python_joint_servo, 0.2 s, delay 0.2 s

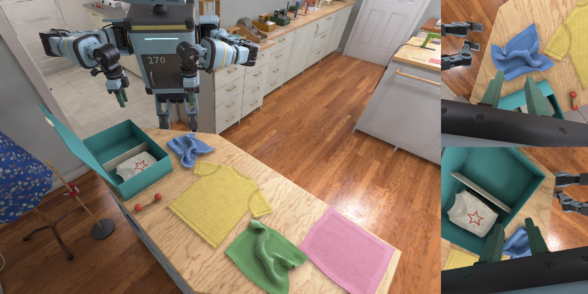R joints 115 34 -95 99 102 -91 -26, 458 -149 278, 0 0 -100, -100 0 0, 34. L joints 103 34 -79 99 94 -102 -25, 462 154 279, 0 0 -100, 100 0 0, 34. Torso joints 504. Base. Camera 1317 231 818, -71 4 -70, 6 100 0
right.servo_j([2.012, 0.595, -1.665, 1.732, 1.784, -1.586, -0.446])
right.gripper.move(0.034)
left.servo_j([1.795, 0.595, -1.372, 1.724, 1.633, -1.781, -0.428])
left.gripper.move(0.034)
torso.move(0.504)
base.move(0.000, 0.000, 0.000)

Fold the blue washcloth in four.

right.servo_j([2.012, 0.595, -1.665, 1.730, 1.784, -1.587, -0.447])
left.servo_j([1.795, 0.593, -1.372, 1.722, 1.633, -1.781, -0.429])
base.move(-0.007, 0.067, -0.088)
